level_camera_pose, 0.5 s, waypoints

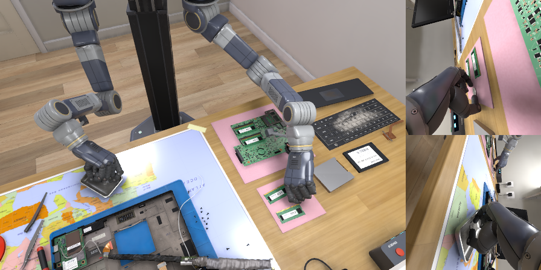R -289 673 336, -2 82 -57, 100 0 -4, 7, tips 17 31 106, 18 62 108, 6 46 63, -10 43 56, -22 42 51. L 292 675 299, 52 76 -38, 59 0 80, 12, tips 17 -28 106, 17 -66 108, 6 -44 74, -10 -40 66, -22 -39 59. Camera 678, 0 79 61, 100 0 0
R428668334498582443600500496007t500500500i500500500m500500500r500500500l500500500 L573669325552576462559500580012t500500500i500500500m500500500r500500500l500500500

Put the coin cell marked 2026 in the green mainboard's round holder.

R428664334498582443600500496015t500495500i499505500m500498506r500498504l500499503 L573669325552577462559500580009t501499500i501506500
